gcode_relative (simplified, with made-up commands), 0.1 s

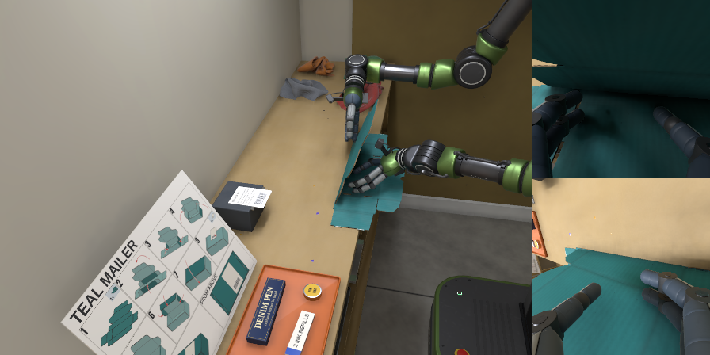R 565 -72 959, -2 60 -80, 6 -79 -60, 45, tips 0 -32 146, 12 30 146, -12 31 147. L 528 39 880, 85 9 -51, 5 -99 -9, 80, tips 0 46 145, 12 -52 147, -12 -50 146. Base. Camera 388 1133 1674, 30 -76 -58, -95 -30 -10

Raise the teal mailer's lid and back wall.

T1 G91 G1 X10.2 Y-0.2 Z15.4 A0.0 B0.0 C0.0 S44.8
T2 G91 G1 X0.0 Y0.0 Z0.0 A0.0 B0.0 C0.0 S86.9
